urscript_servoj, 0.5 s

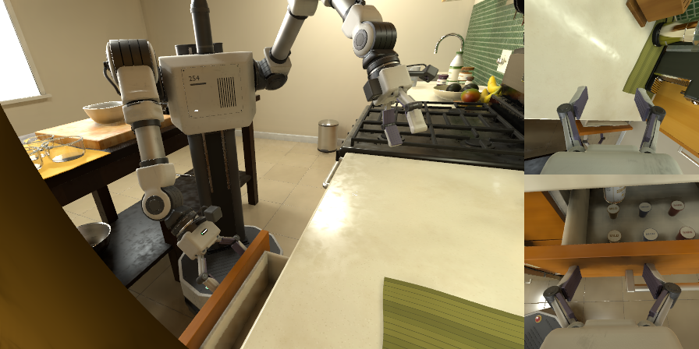R joints 107 -5 83 117 -35 30, 715 -95 82, 54 54 -65, 71 -71 -1, 96. L joints 139 4 85 1 -17 -109, 744 272 336, 59 -2 -80, 78 -24 58, 76. Torso joints 654. Camera 1143 -160 514, -86 27 -43, 33 94 -6
servoj([1.8755, -0.0808, 1.4439, 2.0396, -0.6133, 0.5313]) # right
rq_move(0) # right
servoj([2.4205, 0.0647, 1.4846, 0.0165, -0.2977, -1.8937]) # left
rq_move(52) # left
set_torso([0.654])

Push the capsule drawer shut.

servoj([1.7277, -0.1904, 1.0046, 1.7071, -0.4691, 1.0302]) # right
servoj([2.4210, 0.0656, 1.4852, 0.0200, -0.2981, -1.8981]) # left
